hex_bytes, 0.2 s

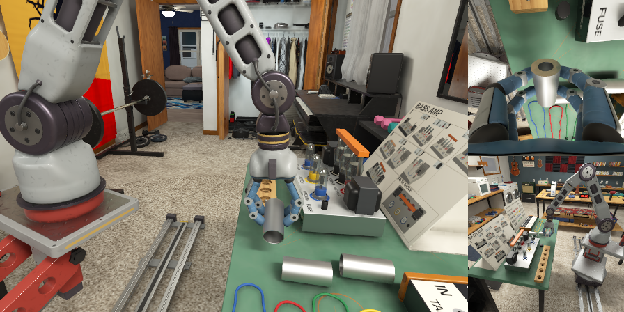R 86 310 503, 6 100 -3, 98 -7 -16, 34, tips 18 -25 146, 18 25 146, -18 25 146, -18 -25 146. Camera 391, 0 34 94, 100 -1 0

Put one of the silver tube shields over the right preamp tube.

8D38AD72F7B89A6894D9E800800800800800800800800800800800800
